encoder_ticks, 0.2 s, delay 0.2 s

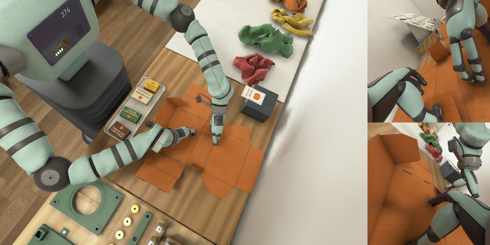R joints 59 34 -65 84 76 -52 16, 517 -20 13, 2 2 -100, 54 84 3, 81, tips 14 -10 102, 18 88 105, 4 90 105. L joints 71 29 -75 50 128 -36 -40, 628 38 29, 11 -19 -98, -50 84 -22, 31, tips 15 -9 91, 13 -68 91, 5 -37 62. Torso joints 291. Base. Camera 608 -256 780, -14 36 -92, 87 48 6
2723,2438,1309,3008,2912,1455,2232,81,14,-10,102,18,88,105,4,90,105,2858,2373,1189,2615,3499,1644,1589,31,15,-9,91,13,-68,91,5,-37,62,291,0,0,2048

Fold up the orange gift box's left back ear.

2709,2430,1307,2989,2910,1478,2204,71,16,-6,103,18,89,105,6,88,106,2840,2311,1217,2526,3506,1627,1539,30,12,-9,90,13,-68,91,5,-37,62,290,0,0,2048
